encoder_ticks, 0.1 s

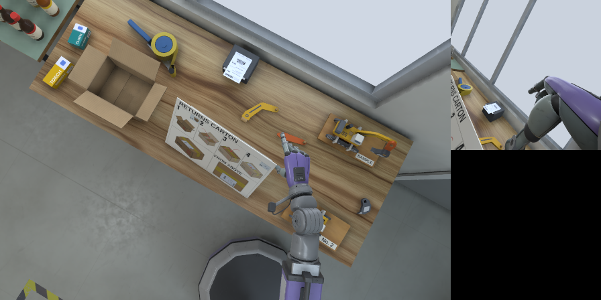R joints -18 100 14 23 -34 -12, 674 276 395, 39 40 -83, 81 29 51, 65, tips 15 -10 122, 15 103 118, 6 36 87, -8 31 78, -18 32 70. Torso joints 694. Base. Camera 513 397 1416, 10 4 -99, 39 -92 1
1842,3190,14,2314,1663,1914,65,15,-10,122,15,103,118,6,36,87,-8,31,78,-18,32,70,694,0,0,2048

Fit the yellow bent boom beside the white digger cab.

1841,3190,13,2313,1663,1914,65,15,-10,122,15,104,119,6,36,87,-8,31,78,-18,32,70,694,42,-21,2048
